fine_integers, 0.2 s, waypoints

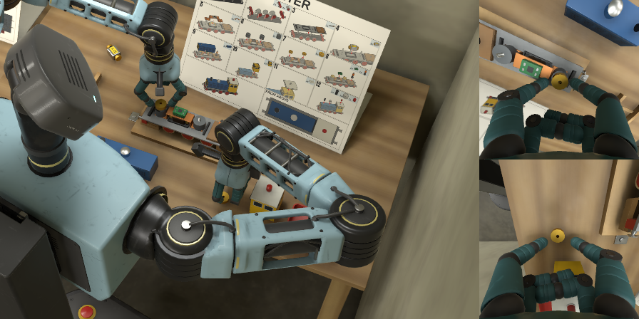R 352 -171 42, 0 0 -100, 98 17 0, 32, tips 19 -24 131, 19 24 131, -19 -19 81, -19 12 105. L 448 71 93, 0 0 -100, -56 83 0, 30, tips 18 23 131, 19 -23 131, -19 19 81, -19 -12 105. Base. Camera -388 -540 1459, 48 24 -84, 52 -85 6
35194,-17126,4203,20182,24063,-21,3217,1853,-2403,13126,1857,2434,13122,-1857,-1922,8102,-1857,1197,10471,44760,7052,9315,9180,-30022,37,2959,1826,2311,13106,1857,-2268,13121,-1857,1927,8099,-1857,-1198,10473,0,0,0

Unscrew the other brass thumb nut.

35233,-17074,4176,20008,24176,-20,3249,1853,-2398,13129,1857,2489,13167,-1857,-2125,8529,-1857,2112,9169,44723,7037,9128,8989,-30094,58,2144,1826,1711,13106,1857,-1568,13121,-1857,2066,8485,-1857,-2117,9211,24,-51,-8
